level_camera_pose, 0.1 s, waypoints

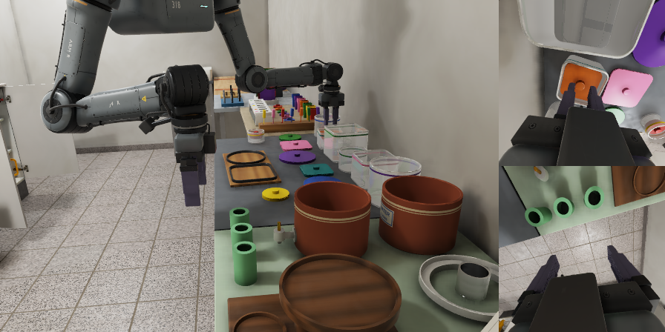R -119 303 712, 0 100 0, 0 0 -100, 94. L 324 384 1557, 0 100 0, -100 0 -9, 27. Base. Camera 488, -1 34 94, 100 4 0
R470576428500600500500500400094 L581596639500600500400500491027 B500500500

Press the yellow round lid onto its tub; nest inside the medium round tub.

R470575428500600500500500400094 L580591636500600500400500490038
